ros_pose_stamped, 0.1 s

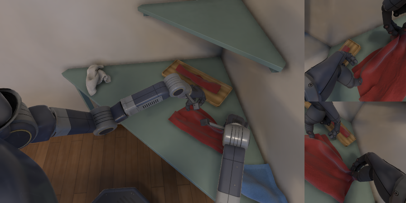R 619 -177 58, 10 0 -100, 97 22 10, 0, tips 17 42 124, 24 55 124, 6 51 126, -10 43 56, -22 42 51. L 647 4 46, 1 0 -100, -96 29 -1, 50, tips 15 -14 124, 24 -80 125, 7 -80 125, -10 -41 65, -22 -39 60. Base. Camera 163 -210 776, 41 42 -81, 67 -74 -5
right_pose: {position: {x: 0.6193, y: -0.1772, z: 0.0575}, orientation: {x: 0.625, y: 0.779, z: 0.030, w: 0.039}}
right_gripper: {position: 0.0000}
right_thumb: {thumb_x: 0.0167, thumb_y: 0.0418, thumb_z: 0.1243}
right_index: {index_x: 0.0240, index_y: 0.0549, index_z: 0.1242}
right_middle: {middle_x: 0.0060, middle_y: 0.0513, middle_z: 0.1255}
right_ring: {ring_x: -0.0105, ring_y: 0.0430, ring_z: 0.0558}
right_little: {little_x: -0.0220, little_y: 0.0418, little_z: 0.0507}
left_pose: {position: {x: 0.6465, y: 0.0038, z: 0.0455}, orientation: {x: -0.597, y: 0.802, z: -0.004, w: 0.003}}
left_gripper: {position: 0.0505}
left_thumb: {thumb_x: 0.0150, thumb_y: -0.0141, thumb_z: 0.1241}
left_index: {index_x: 0.0240, index_y: -0.0797, index_z: 0.1254}
left_middle: {middle_x: 0.0066, middle_y: -0.0795, middle_z: 0.1254}
left_ring: {ring_x: -0.0100, ring_y: -0.0406, ring_z: 0.0654}
left_little: {little_x: -0.0215, little_y: -0.0392, little_z: 0.0597}
base: {forward: 0.0000, left: 0.0000, turn_left: 0.000}

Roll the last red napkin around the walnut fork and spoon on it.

right_pose: {position: {x: 0.6195, y: -0.1772, z: 0.0575}, orientation: {x: 0.625, y: 0.779, z: 0.031, w: 0.039}}
right_thumb: {thumb_x: 0.0176, thumb_y: 0.0629, thumb_z: 0.1146}
right_index: {index_x: 0.0222, index_y: 0.0476, index_z: 0.1213}
right_middle: {middle_x: 0.0055, middle_y: 0.0409, middle_z: 0.1192}
right_ring: {ring_x: -0.0102, ring_y: 0.0426, ring_z: 0.0558}
right_little: {little_x: -0.0216, little_y: 0.0417, little_z: 0.0506}
left_pose: {position: {x: 0.6484, y: 0.0029, z: 0.0405}, orientation: {x: -0.597, y: 0.802, z: -0.003, w: 0.002}}
left_gripper: {position: 0.0504}
left_thumb: {thumb_x: 0.0149, thumb_y: -0.0143, thumb_z: 0.1241}
left_index: {index_x: 0.0243, index_y: -0.0796, index_z: 0.1257}
left_middle: {middle_x: 0.0066, middle_y: -0.0793, middle_z: 0.1250}
left_ring: {ring_x: -0.0100, ring_y: -0.0404, ring_z: 0.0654}
left_little: {little_x: -0.0210, little_y: -0.0391, little_z: 0.0595}
